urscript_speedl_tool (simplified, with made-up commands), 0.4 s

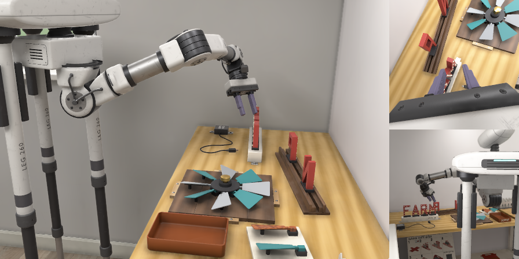R 197 359 1331, 24 82 -52, -91 0 -41, 40. Base. Camera 535, 0 31 95, 100 -1 0

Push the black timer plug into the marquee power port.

speedl(in_tool([-0.140, 0.054, 0.024, 0.78, 0.36, -0.95]), a=5)
rq_move(162)
set_base([0.000, 0.000, 0.000])
